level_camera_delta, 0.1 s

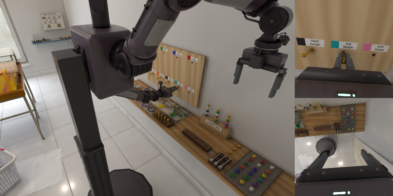R 355 271 517, 0 100 0, 57 0 -82, 110. L 208 625 1188, 83 0 56, 56 0 -83, 11. Base. Camera 793, -1 51 86, 100 2 0

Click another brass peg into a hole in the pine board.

R499500500 L503501502500500500489 B500500500
